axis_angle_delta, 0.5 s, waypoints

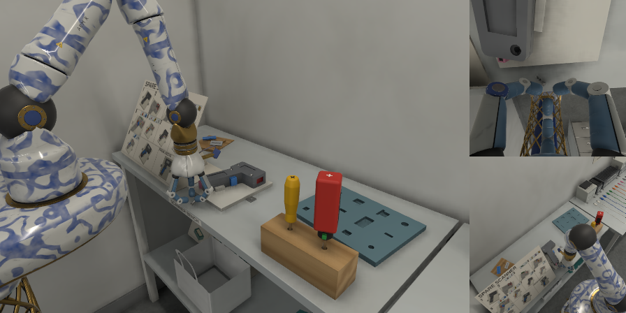R 375 -58 823, 0 1 -100, -56 -83 -1, 20, tips 0 -18 133, 15 9 133, -16 9 132. Base. Camera -13 -743 1303, 57 71 -42, 77 -64 -5

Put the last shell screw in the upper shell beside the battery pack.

position: 0.0 0.5 0.0; rotation: -0.06 0.19 -0.98 0.8; gripper: 2.0; index: 0.0 0.1 0.0; middle: 0.0 0.0 0.0
base: 0.0 0.0 0.0
